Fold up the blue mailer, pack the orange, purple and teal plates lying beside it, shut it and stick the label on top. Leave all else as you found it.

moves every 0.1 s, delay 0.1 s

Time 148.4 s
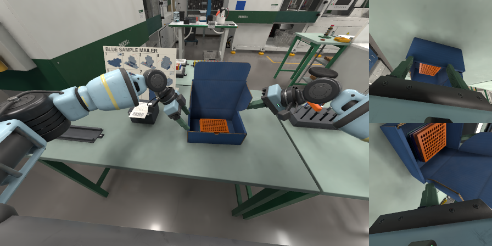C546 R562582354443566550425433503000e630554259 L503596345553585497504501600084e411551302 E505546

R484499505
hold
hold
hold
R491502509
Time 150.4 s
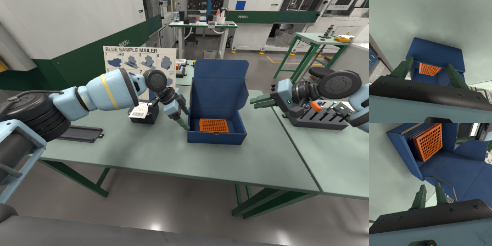C546 R566573350443566549425434502031e633550255 L503596345552585497504501600084e411551302 E505546

R496460498509487478535
R494461502511485475500
R490461505512484473500
R487462508512484471500e482469520
R486462510513483470500
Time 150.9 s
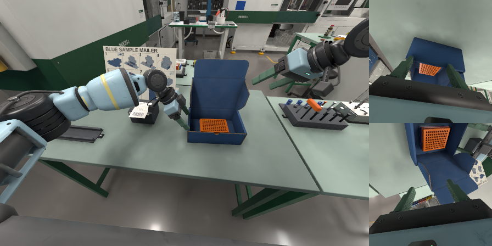C546 R563551347460576551409472471080e628538262 L503596345553585497504501600084e411551302 E505546

R485463512513482470500
R481467516513482470500
R478470521514483470500
R476477527514483470500
R474485531513483470500e467480518
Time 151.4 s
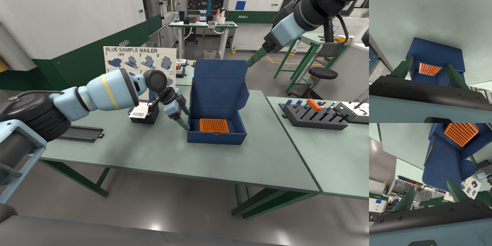C546 R553531354486576563425534443080e614522273 L503596345553585497504501600084e411551302 E505546

R472494535512483471500e467485517
R472500536512483473500e469492516
R475504535512485474500
R478504532511486477500
R483503525509489483500
